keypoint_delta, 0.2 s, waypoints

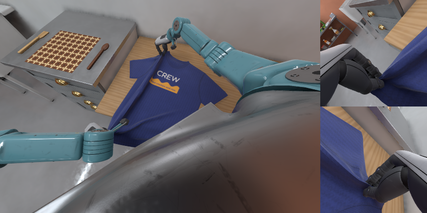R 8 493 628, 3 99 10, -90 -2 44, 1, tips 14 31 125, 21 47 124, 4 48 126. L -240 479 91, 0 100 0, 89 0 -46, 0, tips 16 -35 125, 22 -50 126, 6 -51 125. Base. Head -32 65. Camera 1349, 0 90 43, 100 0 0

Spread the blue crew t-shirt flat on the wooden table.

R500490501496500502504500498t506541480i496476486m501487492 L500500500496500502504500498t504461480i496524487m499512493 B500500500
